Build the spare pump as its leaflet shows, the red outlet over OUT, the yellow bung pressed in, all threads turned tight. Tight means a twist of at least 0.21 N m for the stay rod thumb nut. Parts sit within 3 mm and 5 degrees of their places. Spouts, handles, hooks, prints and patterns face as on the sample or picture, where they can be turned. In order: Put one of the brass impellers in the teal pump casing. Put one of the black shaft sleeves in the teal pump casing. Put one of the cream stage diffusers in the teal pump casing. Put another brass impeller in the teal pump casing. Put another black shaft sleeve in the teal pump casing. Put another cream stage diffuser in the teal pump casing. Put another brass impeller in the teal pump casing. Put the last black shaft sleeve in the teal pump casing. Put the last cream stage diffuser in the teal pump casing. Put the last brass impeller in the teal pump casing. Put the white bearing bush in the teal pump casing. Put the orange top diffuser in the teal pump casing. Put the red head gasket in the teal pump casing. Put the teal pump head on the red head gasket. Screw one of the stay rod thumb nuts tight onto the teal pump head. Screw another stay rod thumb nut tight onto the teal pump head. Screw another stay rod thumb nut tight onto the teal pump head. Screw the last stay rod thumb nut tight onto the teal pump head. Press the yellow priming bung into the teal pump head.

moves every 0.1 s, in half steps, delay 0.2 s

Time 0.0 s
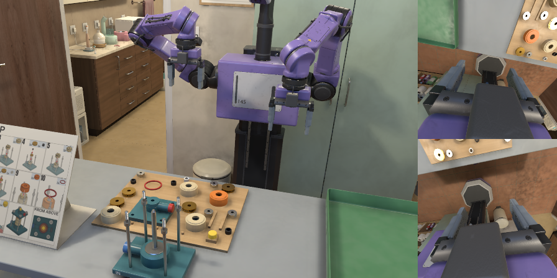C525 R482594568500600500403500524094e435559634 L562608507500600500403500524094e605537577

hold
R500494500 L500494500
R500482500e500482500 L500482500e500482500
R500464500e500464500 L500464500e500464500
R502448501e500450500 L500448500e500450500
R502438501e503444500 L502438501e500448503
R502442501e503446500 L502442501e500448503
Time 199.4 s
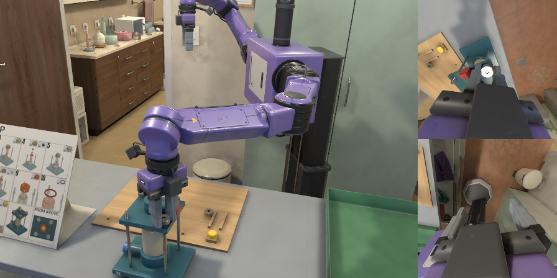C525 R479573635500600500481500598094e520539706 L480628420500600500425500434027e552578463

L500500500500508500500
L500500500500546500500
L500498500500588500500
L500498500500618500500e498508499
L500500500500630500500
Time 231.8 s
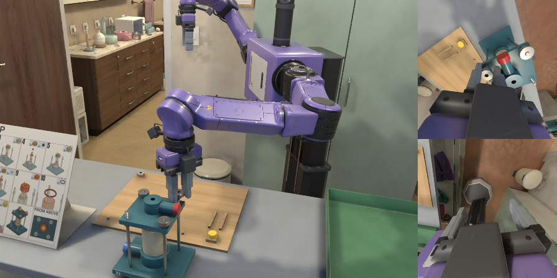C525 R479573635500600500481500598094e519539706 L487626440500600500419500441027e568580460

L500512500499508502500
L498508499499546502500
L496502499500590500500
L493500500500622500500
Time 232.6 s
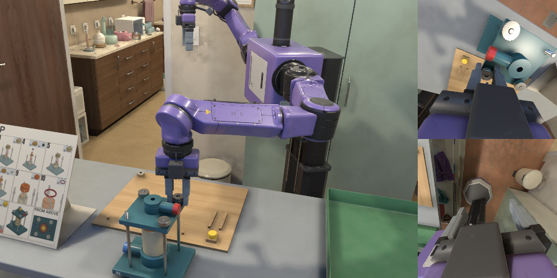C525 R479573635500600500481500598094e519539706 L486628440500600500403500523027e567580460

L495500506500638500500
L497500508500638500500
L497500508498638499500
L499500509498638499500
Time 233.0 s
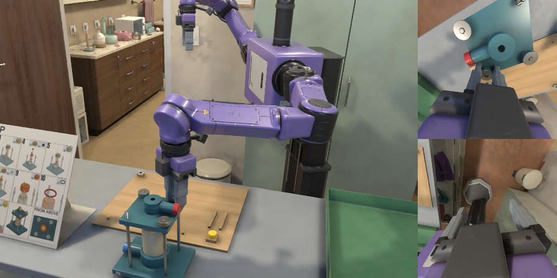C525 R479573635500600500481500598094e519539706 L484628441500600500453500588027e566581460

L501500508500638500500
Re500500500 L503500507500638500500e503508500
L504500508497638500500
L505500506497638500500
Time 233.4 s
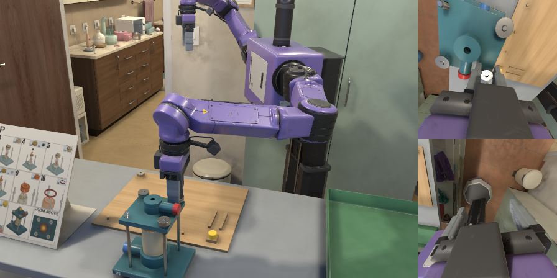C525 R479573635500600500481500598094e519539706 L484628442500600501535499594027e566581460

L506500505499638502500
L508500503500638500500
L508500503500638500500
L507500500500636500500
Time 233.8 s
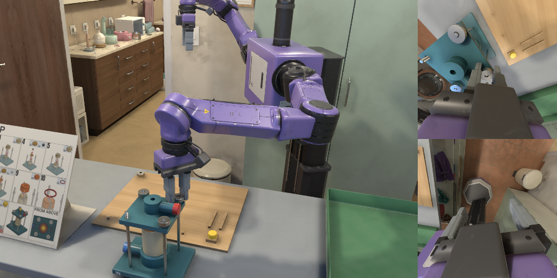C525 R479573635500600500481500598094e519539706 L485628443500600500593500536027e567582460

L508500499500636500500
Re500500500 L507500497499638502500e507506500
L505500496499638502500
L505500494500638500500
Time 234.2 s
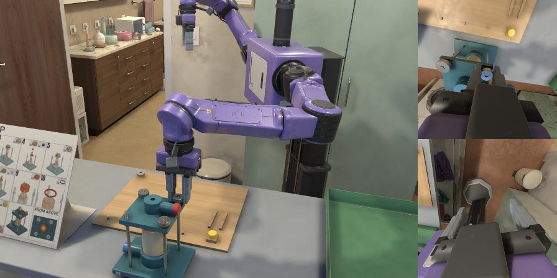C525 R479573635500600500481500598094e519539706 L487628443500600500589500454027e568582460

L505500494500638500500
L503500492499638502500
L500500493499630502500
L501500496500590500500
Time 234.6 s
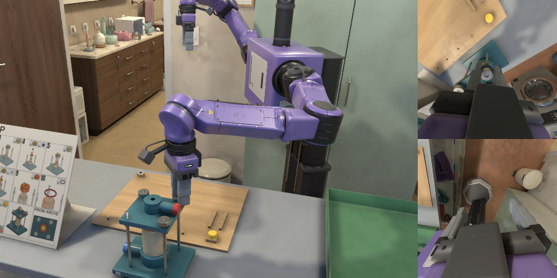C525 R479573635500600500481500598094e519539706 L488628442500600500524500403027e569582460

L500500497500546500500
hold
hold
hold
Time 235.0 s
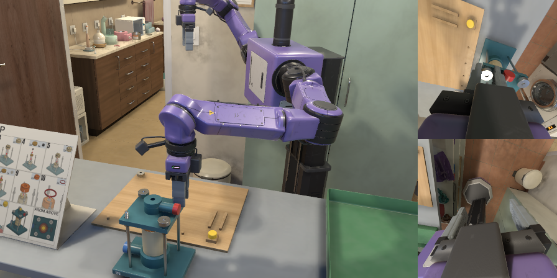C525 R479573635500600500481500598094e519539706 L488628441500600500484500401027e569582460

L500500500500500500510
L500500500500500500506
hold
hold
L499498502500492500500
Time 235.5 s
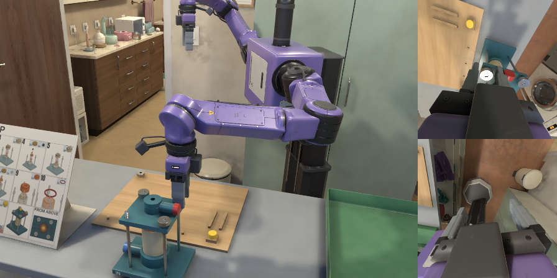C525 R479573635500600500481500598094e519539706 L488628441500600500484500401033e569582460

L493496503500452500500
L489492502500408500500
L489494502500376500500e490502503
L494496501500364500500e494504501
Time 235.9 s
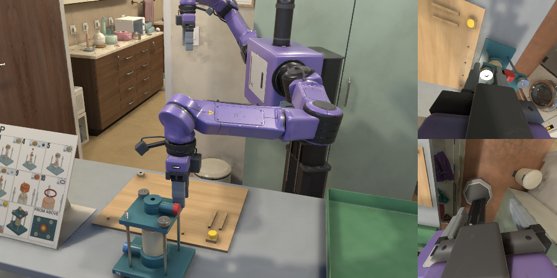C525 R479573635500600500481500598094e519539706 L487628441500600500500500400033e568582460

L499500502500360500500
L502500501500360500500
L500500500500360500500
L500500500500360500500
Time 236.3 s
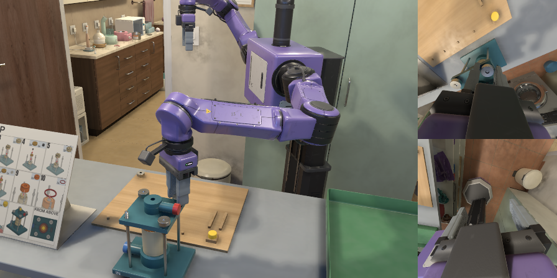C525 R479573635500600500481500598094e519539706 L486627441500600500574500432033e567582460

L500500500500360500500
L500500500500360500500
L500498500500360500500
Re498500499 L500500500502360501500e500504500
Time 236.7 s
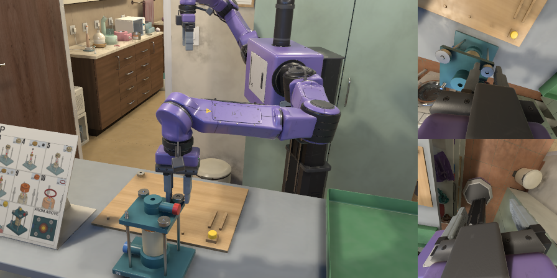C525 R479573635500600500481500598094e519539706 L486627441500600500599500512033e568581460

L500500500502360501500
L502500501500360500500
L500498500500360500500
L500500500500362500500
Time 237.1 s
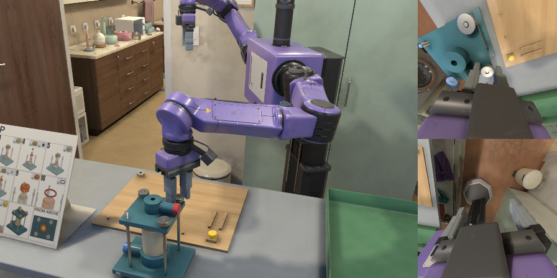C525 R479573635500600500481500598094e519539706 L486628441500600500556500583033e568581460

L500500500502362501500
L500500500502360501500
L500500500502360501500
L500500500500360500500
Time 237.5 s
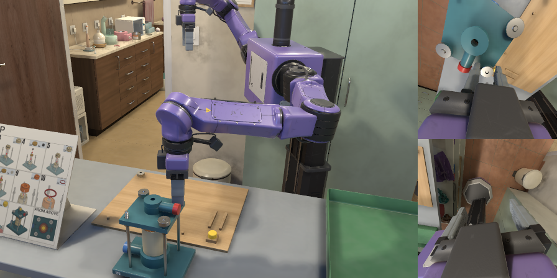C525 R479573635500600500481500598094e519539706 L486627441500600500474500597033e568581460

Re498500499 L502500501500360500500e500504500
L502500501500360500500
L500500500502360501500
L500498500502368501500
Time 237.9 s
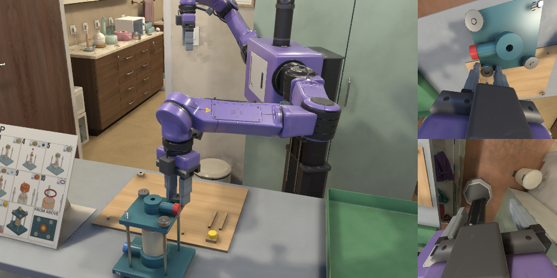C525 R479573635500600500481500598094e519540706 L486627441500600500410500544033e568581460

L500498500502408501500
L500500500500454500500
L500500500
hold
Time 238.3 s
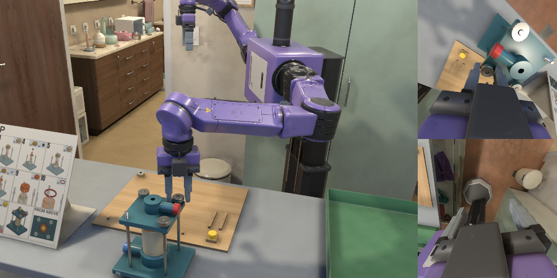C525 R479573635500600500481500598094e519540706 L486627441500600500403500475033e568580460

hold
L500500500500500500467
hold
hold
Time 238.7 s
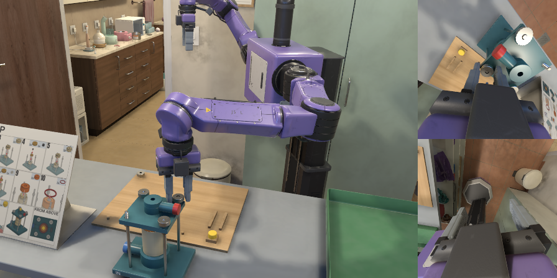C525 R479573635500600500481500598094e519540706 L486627441500600500404500472026e568580460

hold
L500500500500508500500
L500500500500548500500
L500500500500594500500
L500500500500626500500
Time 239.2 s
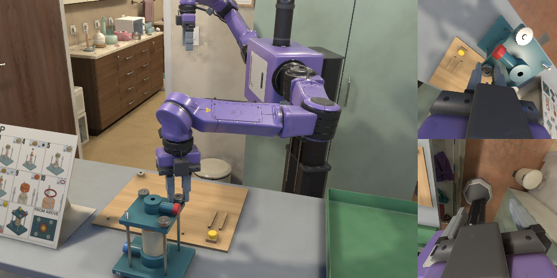C525 R479573635500600500481500598094e519540706 L486627441500600500403500475026e568580460

L500500500500636500500
Re498500499 L500500500500638500500e500508500
L500500500498640499500
L500500500498640499500
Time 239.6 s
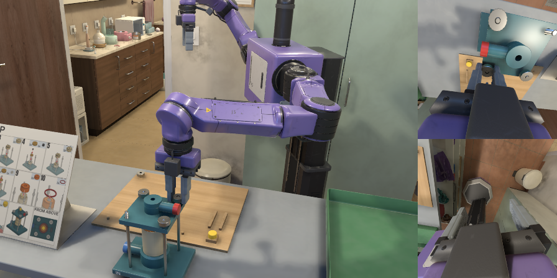C525 R479573635500600500481500598094e519540706 L486627441500600500412500547025e568580460

L500500500500640500500
L500500500500640500500
L500500500498640499500
L500500500498640499500
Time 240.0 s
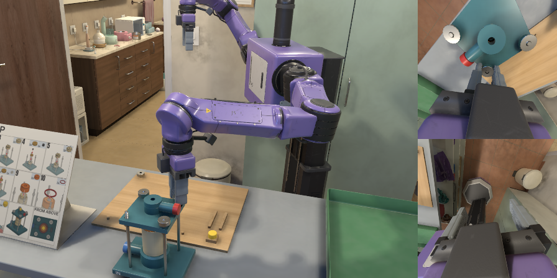C525 R479573635500600500481500598094e519540706 L486627441500600501478499598025e567581460

L500500500500640500500
Re500500500 L500500500499640502500e500508500
L500500500499640502500
L500500500499640502500
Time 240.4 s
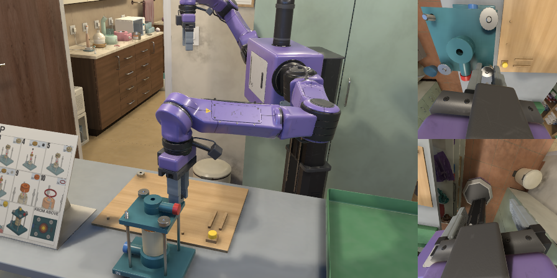C525 R479573635500600500481500598094e519540706 L486628441500600501560499580025e567581460

L500500500499640502500
L500500500499640502500
L500500500499640502500
L500500500499638502500
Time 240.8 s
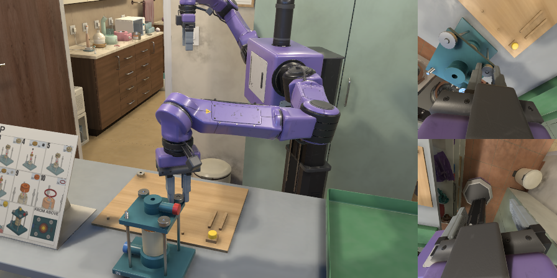C525 R479573635500600500481500598094e519540706 L486628441500600500600500507025e567582460

L500500500499638502500e502506501
L500500500499640502500
L500500500500640500500
L500500500500640500500
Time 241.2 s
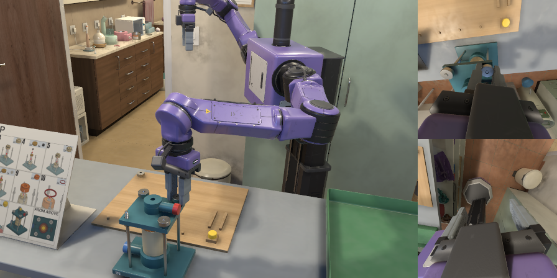C525 R479573635500600500481500598094e519540706 L486628441500600500571500430025e567583460

L500500500500632500500
L500500500500592500500
L500500500500548500500
hold
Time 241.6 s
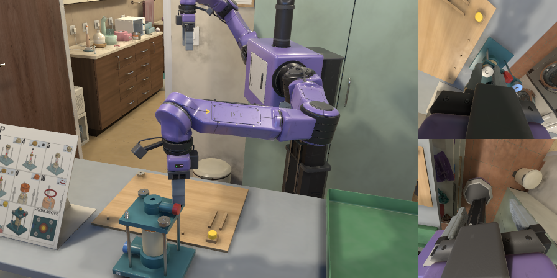C525 R479573635500600500481500598094e519540705 L486628441500600500496500400025e567583460

hold
hold
L500500500500500500510
L500500500500500500508
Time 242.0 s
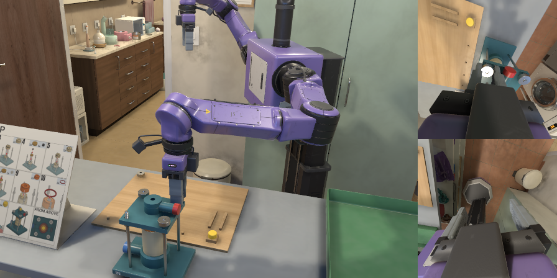C525 R479573635500600500481500598094e519540705 L486628441500600500484500401025e567583460

hold
hold
L500500500500492500500
L500500500500452500500
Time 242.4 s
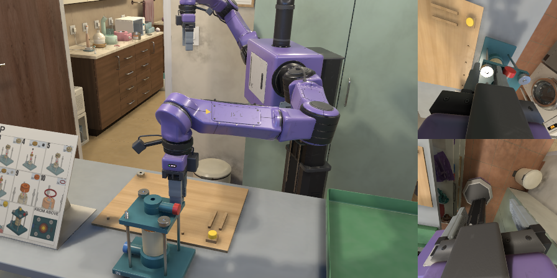C525 R479573635500600500481500598094e519540705 L486628441500600500484500401033e567583460

L500500500500408500500
L502500501500376500500
L502498501500366500500
L502498501499362502500
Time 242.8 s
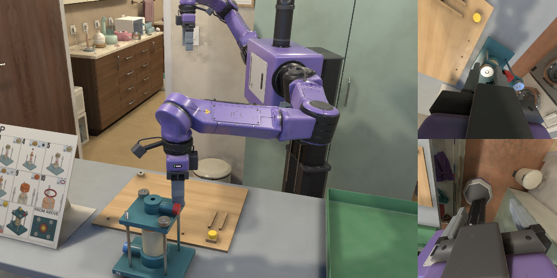C525 R479573635500600500481500598094e519540705 L486628441500600500528500404033e567582460

L500500500499362502500
L500500500500362500500
L500500500502362501500
L499500502502362501500e500502497
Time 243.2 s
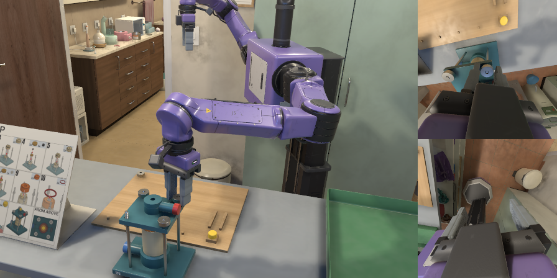C525 R479573635500600500481500598094e519540705 L486628441500600500591500458033e568581460

L500500500500362500500
L500500500500364500500
L500498500500364500500
L500500500500362500500
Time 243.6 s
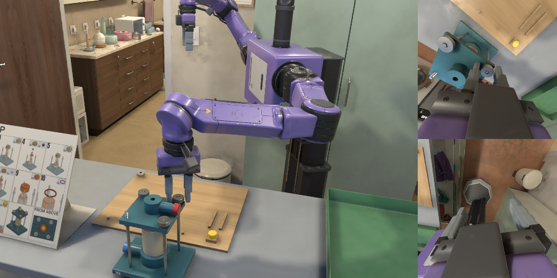C525 R479573635500600500481500598094e519540705 L486628441500600500592500540033e568581460

L500500500500362500500
L500500500500362500500
L500500500502362501500
Re499500502 L500500500502362501500e500504500
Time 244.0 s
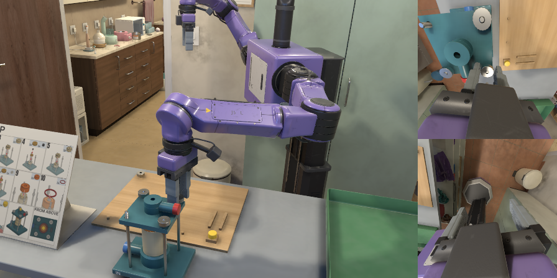C525 R479573635500600500481500598094e519540705 L486628441500600499531500595033e568580460

L500500500502362501500
L500500500500362500500
L500500500500362500500
L500498500500362500500
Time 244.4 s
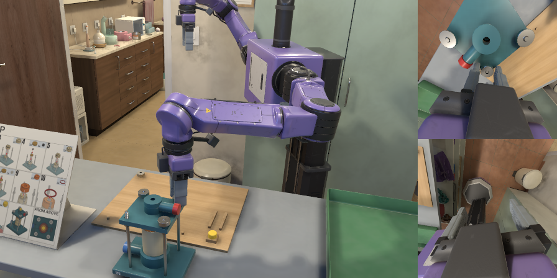C525 R479573635500600500481500598094e519540705 L486628441500600500450500586033e568580460

L502498501502362501500
L502500501502364501500
L500500500500364500500
L500500500500362500500
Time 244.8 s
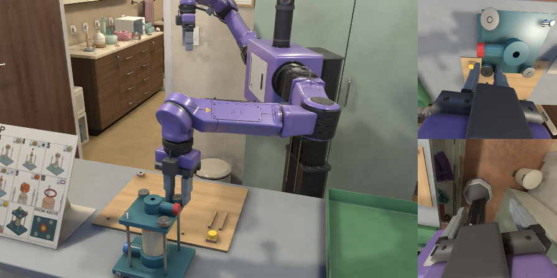C525 R479573635500600500481500598094e519540705 L486628441500600500402500519033e568580460

Re499500502 L500500500500370500500e500504500
L500500500500408500500
L500500500500454500500
hold
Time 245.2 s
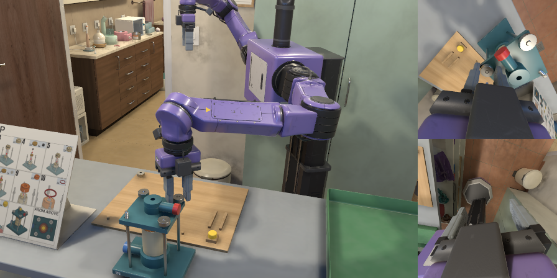C525 R479573635500600500481500598094e519540705 L486628441500600500416500446033e568580460

hold
hold
L502500501500500500467
hold
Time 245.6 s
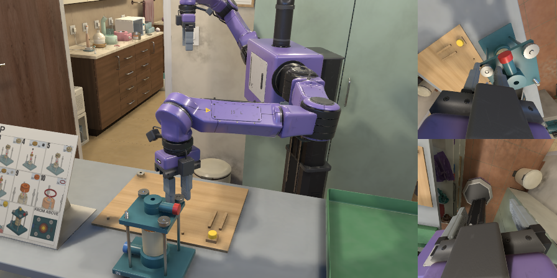C525 R479573635500600500481500598094e519540706 L486628441500600500419500441033e567580460

hold
hold
L500500500500508500500
L500500500500548500500
L500500500500592500500
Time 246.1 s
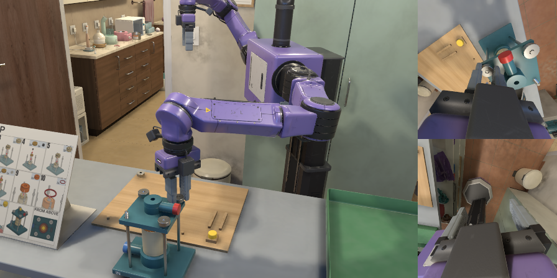C525 R479573635500600500481500598094e519540706 L486628441500600500419500442025e568580460

L500500500500624500500
L500500500500634500500
L500500500500638500500
L500500500500638500500
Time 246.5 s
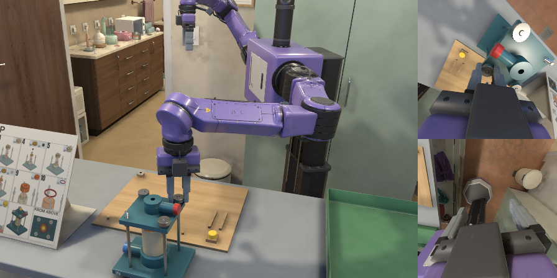C525 R479573635500600500481500598094e519540706 L486628441500600500400500503025e568580460

L500500500500638500500
L500500500498638499500
Re500500500 L500500500498638499500e500508500
L500500500498638499500
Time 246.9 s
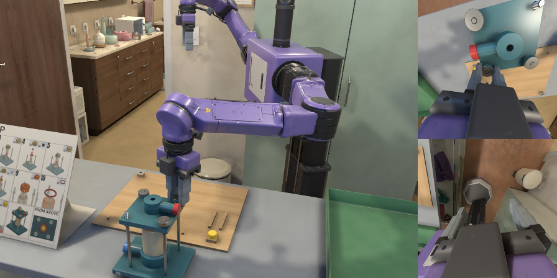C525 R479573635500600500481500598094e519540706 L486628441500600500436500577025e568580460

L500500500500638500500
L500500500500638500500
L500500500498638499500
L500500500497638500500
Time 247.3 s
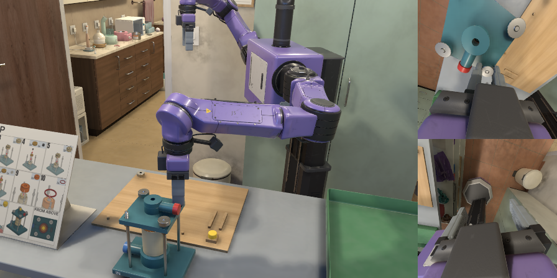C525 R479573635500600500481500598094e519540706 L486628441500600501515499599025e568581460

L499500502499638502500
L499500502499638502500
Re500500500 L499500502499638502500e500508500
L499500502499638502500
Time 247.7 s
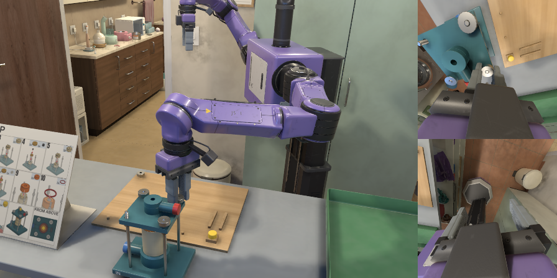C525 R479573635500600500481500598094e519540706 L486628441500600500584500555025e567581460

L499500502499638502500
L499500502499636502500
L500500503499636502500
L502500501499638502500
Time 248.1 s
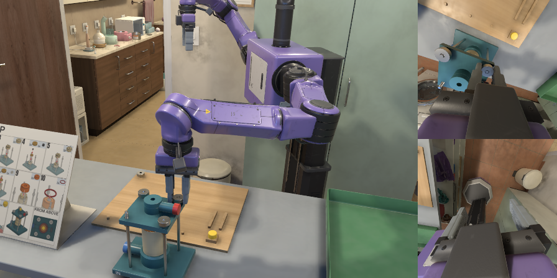C525 R479573635500600500481500598094e519540706 L486628441500600500596500473025e567582460

L502500501500638500500
L502500501500638500500
L502500501500638500500
Re500500500 L502500501500630500500e500508500
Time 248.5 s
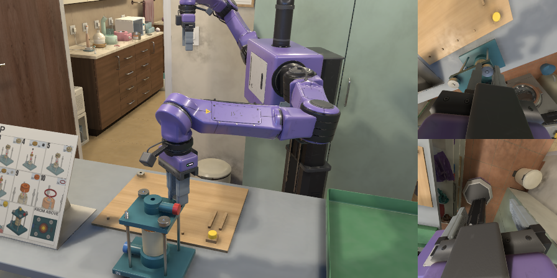C525 R479573635500600500481500598094e519540706 L486628441500600500544500410025e567581460

L502500501500590500500
L502500501500546500500
hold
hold
